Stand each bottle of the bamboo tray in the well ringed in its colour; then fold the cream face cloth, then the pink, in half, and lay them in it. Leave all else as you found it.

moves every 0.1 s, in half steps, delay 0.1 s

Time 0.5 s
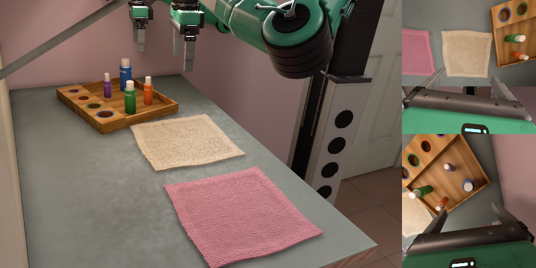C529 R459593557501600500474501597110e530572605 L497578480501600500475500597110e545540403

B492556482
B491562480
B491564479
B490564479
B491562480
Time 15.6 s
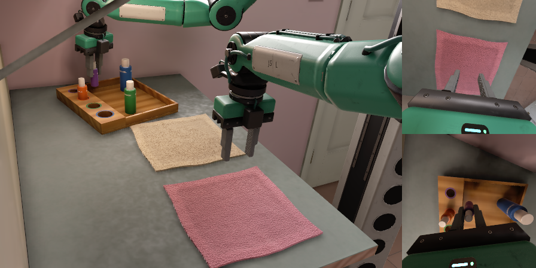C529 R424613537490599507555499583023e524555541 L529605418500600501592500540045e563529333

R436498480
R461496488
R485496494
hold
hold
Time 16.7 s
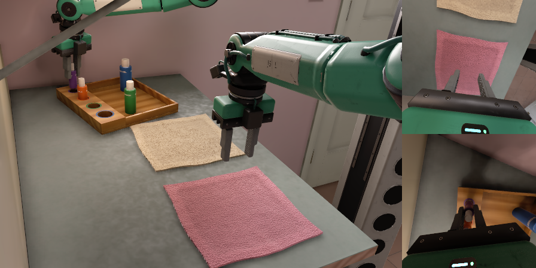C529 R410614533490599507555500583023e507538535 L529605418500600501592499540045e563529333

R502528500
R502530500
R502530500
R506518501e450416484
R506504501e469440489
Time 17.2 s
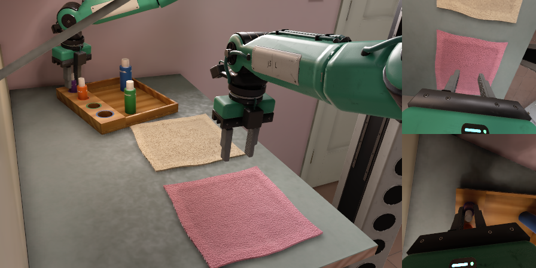C529 R410622533490599507555499583023e500529532 L529605418500600501592500540045e563529333

Re490480496
hold
hold
R508500501498500500523
hold
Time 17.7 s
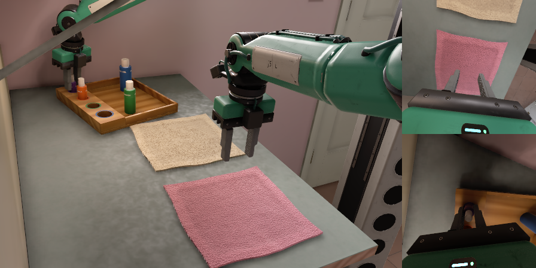C529 R410623533490599507555499583023e496520531 L529605418500600501592500540045e563529333

hold
hold
hold
R508496501
Re504506501
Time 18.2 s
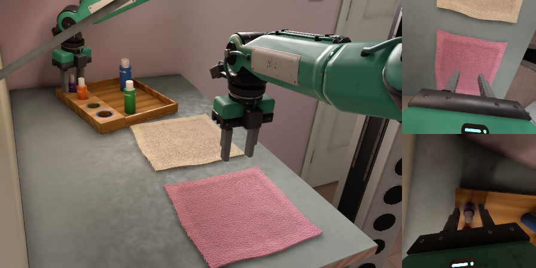C529 R410624533490599507555500583046e496521531 L528605418500600501592499540045e563529333

R506484501e529552509
R508478501
R510458502
R508432503
R508418503
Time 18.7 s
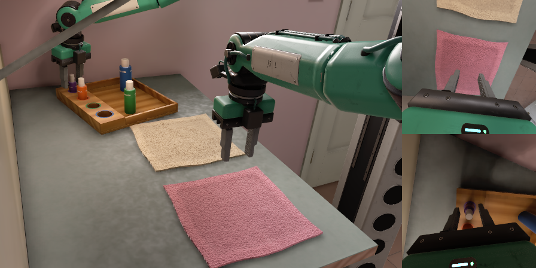C529 R410619533490599507555500583046e504534534 L529605418500600501592499540045e563529333

R508414503500500500505
R526432514
R552460532500500500509
R575484550
R588496560500502500506
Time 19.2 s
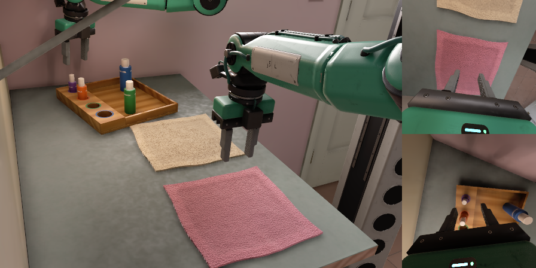C529 R415601536490599507555500583057e514546539 L528605418500600501592499540045e563529333

R592502561
R592504561500500498505
R588502558
R583502553
R564502542
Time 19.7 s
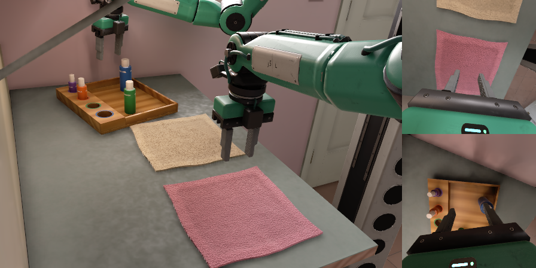C529 R438601551490599507555500583068e535561551 L529605418500600501592499540045e563529333

R542502529
R522500516
R509500505
hold
hold
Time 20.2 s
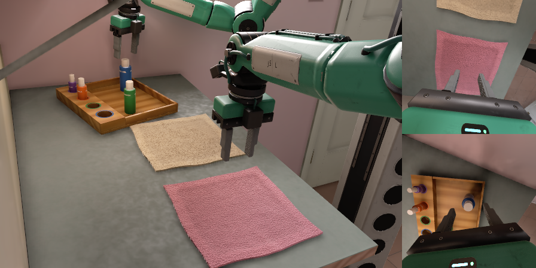C529 R448601558490599507555500583068e544565556 L529605418500600501592499540045e563529333

hold
R502506500
R502518500
R502534500
R502548500
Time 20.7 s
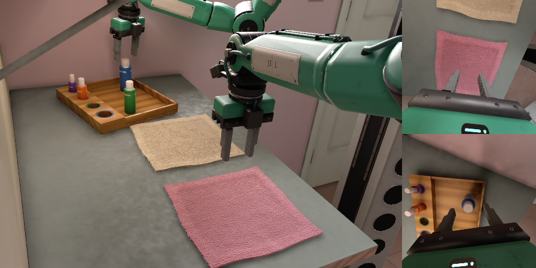C529 R448603558490599507556500583068e545565556 L529605418500600501592500540045e563529333

R502556500
R500554500
R500540498
R502524498
R502510500
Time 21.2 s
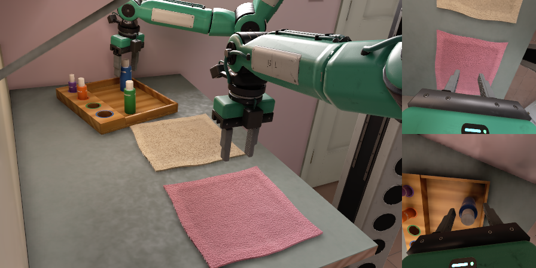C529 R447617557490599507555500583068e546566554 L528605418500600501592500540045e563529333

hold
hold
R502498500500500500465
hold
hold
hold
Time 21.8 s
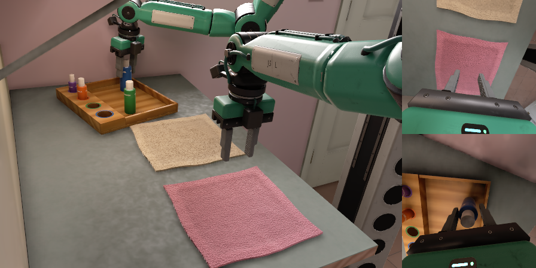C529 R447618558490599507555500583039e546566554 L529605418500600501592500540045e563529333

hold
R502498500500500502493
R502498500500500502504
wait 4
R502486500
R502472498500500500500
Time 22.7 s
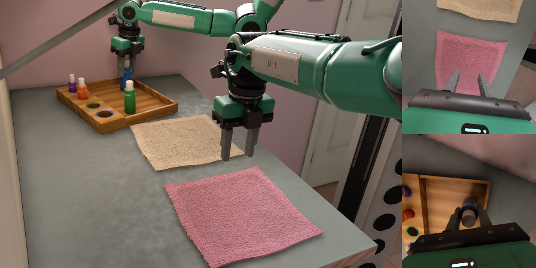C529 R447618558490599507555500583039e546566554 L529605418500600501592500540045e563529333

R501454494
R500444484e487494504
R499456457
R497480431
R495494412
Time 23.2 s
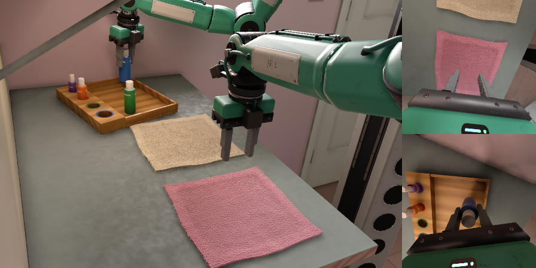C529 R447608555490599507555500583039e545566554 L529605418500600501592500540045e563529333

R494498408
R494498406
R496498406
R496498408
R494500408
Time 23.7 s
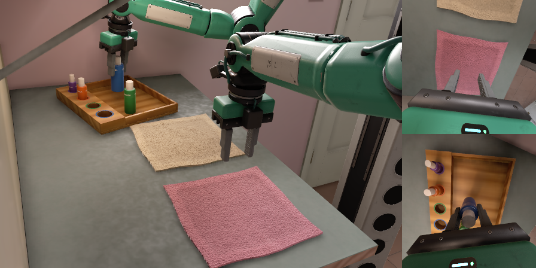C529 R445608529490599507555500583039e542566540 L528605418500600501592499540045e563529333

R494500408
R496500408
R495496412
R496498418
R497498439
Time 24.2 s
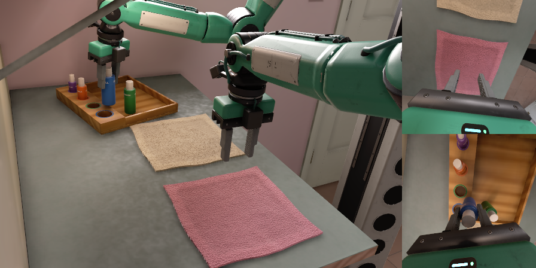C529 R443608505490599507556500583039e538564526 L528605418500600501592499540045e563529333

R498498463
R500498486
hold
hold
hold
